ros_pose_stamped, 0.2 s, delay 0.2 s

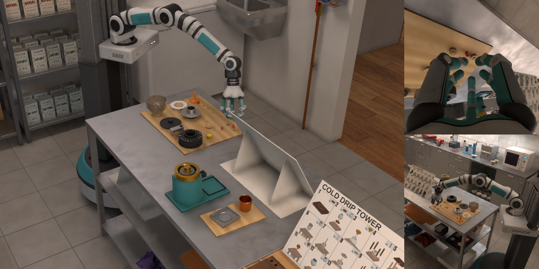R 805 -235 855, 19 -32 -93, 47 -80 37, 34, tips 0 -25 146, 24 -8 147, 15 20 147, -15 21 146, -24 -8 146. Base. Camera 1534 -2291 2146, -34 77 -54, 91 41 1
pose: {position: {x: 0.8047, y: -0.2347, z: 0.8546}, orientation: {x: 0.948, y: 0.256, z: 0.051, w: 0.183}}
gripper: {position: 0.0342}
thumb: {thumb_x: 0.0000, thumb_y: -0.0247, thumb_z: 0.1464}
index: {index_x: 0.0241, index_y: -0.0081, index_z: 0.1468}
middle: {middle_x: 0.0151, middle_y: 0.0201, middle_z: 0.1467}
ring: {ring_x: -0.0149, ring_y: 0.0207, ring_z: 0.1462}
little: {little_x: -0.0237, little_y: -0.0078, little_z: 0.1465}
base: {forward: 0.0000, left: 0.0000, turn_left: 0.000}

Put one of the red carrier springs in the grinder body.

pose: {position: {x: 0.8057, y: -0.2340, z: 0.8275}, orientation: {x: 0.948, y: 0.256, z: 0.051, w: 0.183}}
gripper: {position: 0.0222}
thumb: {thumb_x: 0.0000, thumb_y: -0.0174, thumb_z: 0.1464}
index: {index_x: 0.0167, index_y: -0.0053, index_z: 0.1470}
middle: {middle_x: 0.0107, middle_y: 0.0142, middle_z: 0.1469}
ring: {ring_x: -0.0112, ring_y: 0.0165, ring_z: 0.1463}
little: {little_x: -0.0169, little_y: -0.0052, little_z: 0.1466}
base: {forward: 0.0000, left: -0.0001, turn_left: 0.000}
